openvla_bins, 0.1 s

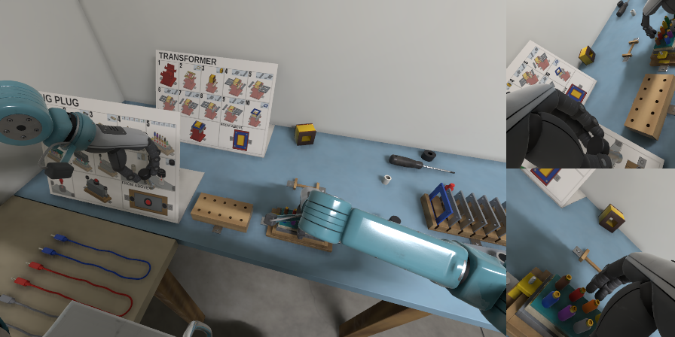R 126 127 584, -1 67 75, 27 -72 64, 73, tips 15 3 125, 22 90 126, 4 91 125. L -236 8 502, 0 67 74, -70 53 -48, 18, tips 15 -29 124, 24 -62 125, 6 -61 125. Base. Head 15 48. Camera 577, 0 -67 -74

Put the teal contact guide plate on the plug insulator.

128 126 126 128 128 128 193 128 128 128 128 128 128 128 128 128 128 128 128 128 128 128 8 128 128 128 128 128 128 128 128 128 128 128 128 128 128
